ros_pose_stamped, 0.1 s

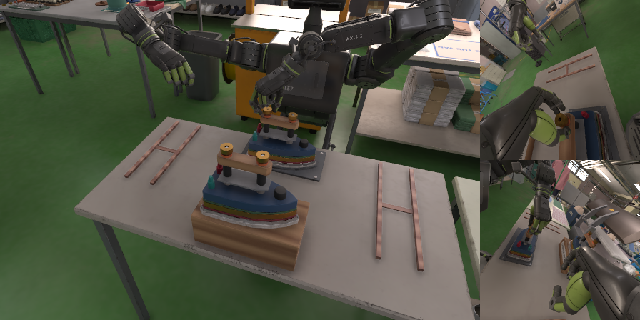R 438 -302 252, -3 20 -98, 33 93 18, 20, tips 16 22 106, 17 71 107, 6 44 74, -10 41 66, -22 39 59. L 356 -62 181, -1 1 -100, -44 90 1, 31, tips 15 -24 124, 24 -70 126, 7 -70 125, -10 -41 62, -22 -39 55. Base. Camera 1165 142 667, -72 -26 -64, -34 94 0
right_pose: {position: {x: 0.4378, y: -0.3018, z: 0.2520}, orientation: {x: -0.163, y: -0.981, z: -0.096, w: 0.032}}
right_gripper: {position: 0.0203}
right_thumb: {thumb_x: 0.0164, thumb_y: 0.0223, thumb_z: 0.1064}
right_index: {index_x: 0.0167, index_y: 0.0713, index_z: 0.1073}
right_middle: {middle_x: 0.0063, middle_y: 0.0437, middle_z: 0.0740}
right_ring: {ring_x: -0.0095, ring_y: 0.0406, ring_z: 0.0660}
right_little: {little_x: -0.0215, little_y: 0.0392, little_z: 0.0593}
left_pose: {position: {x: 0.3558, y: -0.0618, z: 0.1815}, orientation: {x: 0.224, y: -0.974, z: -0.006, w: 0.004}}
left_gripper: {position: 0.0313}
left_thumb: {thumb_x: 0.0153, thumb_y: -0.0236, thumb_z: 0.1245}
left_index: {index_x: 0.0240, index_y: -0.0701, index_z: 0.1255}
left_middle: {middle_x: 0.0066, middle_y: -0.0696, middle_z: 0.1249}
left_ring: {ring_x: -0.0103, ring_y: -0.0409, ring_z: 0.0616}
left_little: {little_x: -0.0216, little_y: -0.0388, little_z: 0.0553}
base: {forward: 0.0000, left: 0.0000, turn_left: 0.000}

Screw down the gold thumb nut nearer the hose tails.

right_pose: {position: {x: 0.4377, y: -0.3018, z: 0.2526}, orientation: {x: -0.163, y: -0.982, z: -0.095, w: 0.032}}
right_gripper: {position: 0.0205}
right_index: {index_x: 0.0164, index_y: 0.0714, index_z: 0.1072}
right_middle: {middle_x: 0.0063, middle_y: 0.0437, middle_z: 0.0735}
right_ring: {ring_x: -0.0095, ring_y: 0.0406, ring_z: 0.0661}
right_little: {little_x: -0.0214, little_y: 0.0393, little_z: 0.0593}
left_pose: {position: {x: 0.3560, y: -0.0627, z: 0.1816}, orientation: {x: 0.431, y: -0.902, z: -0.004, w: 0.001}}
left_gripper: {position: 0.0315}
left_thumb: {thumb_x: 0.0154, thumb_y: -0.0233, thumb_z: 0.1245}
left_index: {index_x: 0.0241, index_y: -0.0700, index_z: 0.1253}
left_middle: {middle_x: 0.0066, middle_y: -0.0706, middle_z: 0.1249}
left_ring: {ring_x: -0.0103, ring_y: -0.0398, ring_z: 0.0636}
left_little: {little_x: -0.0207, little_y: -0.0392, little_z: 0.0569}
base: {forward: 0.0000, left: 0.0001, turn_left: 0.000}
